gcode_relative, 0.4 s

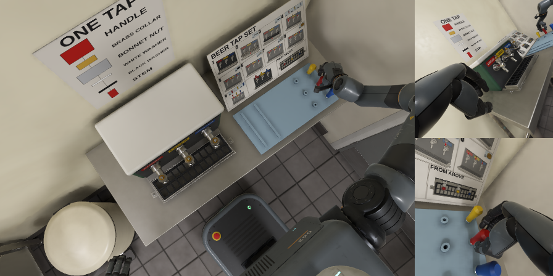R 387 -614 870, 1 0 -100, 71 -70 1, 29, tips 17 24 123, 26 70 125, 6 69 125, -13 41 67. L 330 371 976, 37 -39 -84, -61 59 -54, 22, tips 17 -27 123, 25 -66 124, 6 -66 125, -14 -66 121. Base. Camera 316 44 2107, 15 -13 -98, -65 -76 0

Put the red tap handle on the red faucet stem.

T1 G91 G1 X0.0 Y0.0 Z0.0 A0.0 B0.0 C0.0 S17.3
T1 M100 (thumb) 0.0 2.4 0.0
T1 M100 (index) -0.4 -4.3 0.0
T1 M100 (middle) 0.0 -4.5 -0.5
T2 G91 G1 X0.0 Y0.0 Z0.0 A0.0 B0.0 C0.0 S22.2
